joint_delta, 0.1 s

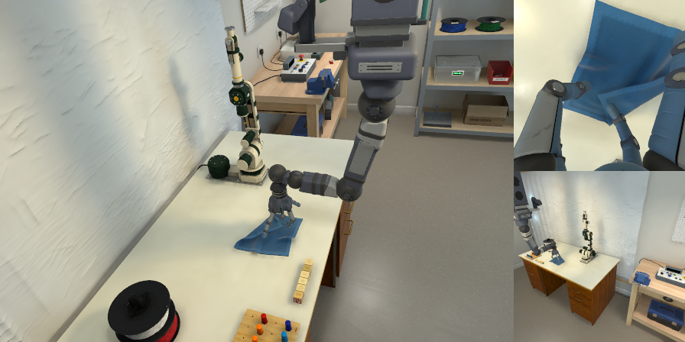R joints 4 6 98 1 -103 20, 337 -25 845, 0 1 -100, 91 -42 0, 40, tips 0 -28 147, 114 0 129, 0 28 146, -114 0 129. Torso joints 634. Base. Camera 4 1033 1894, 30 -76 -57, -95 -28 -12

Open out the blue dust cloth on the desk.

R503495504497499507501i500500500m500500500r500500500 B500500500
